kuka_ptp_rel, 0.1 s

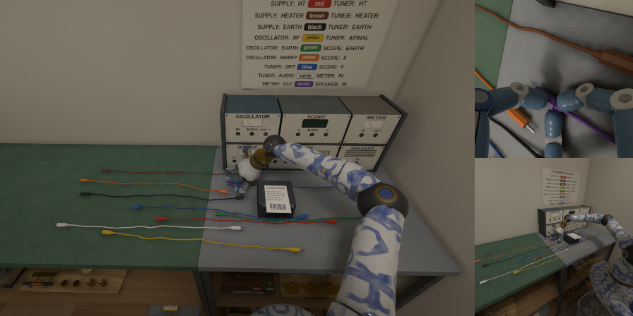R joints 37 73 83 85 127 -56 -37, 621 178 6, 13 54 -83, -20 -81 -55, 12, tips 0 -16 133, 11 6 133, -12 6 133. Torso joints 384. Base. Head 1 39. Camera 25 153 619, 78 2 -63, 2 -100 0

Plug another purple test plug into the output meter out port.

GRIP(7.7)
SET_middle({middle_x -3.6, middle_y 2.0, middle_z -0.8})
